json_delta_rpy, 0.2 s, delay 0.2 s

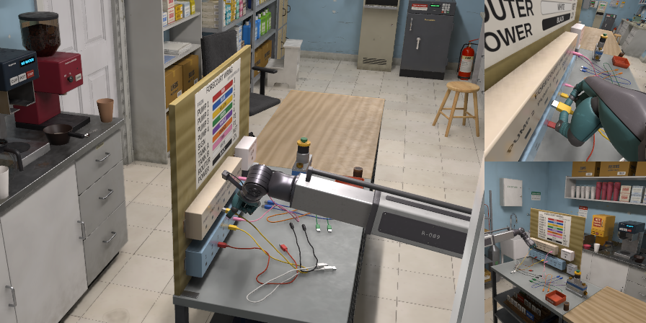R 818 -105 177, 49 7 -87, -2 -100 -9, 0, tips 18 36 104, 19 60 104, 7 32 69, -8 29 64, -17 31 56. Base. Camera 385 1384 1028, 24 -89 -40, -96 -27 2

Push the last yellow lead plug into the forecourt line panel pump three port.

{"arm": {"position": {"x": 2.0, "y": 0.2, "z": 3.4}, "rotation": {"roll": -0.3, "pitch": 4.9, "yaw": 0.5}}}
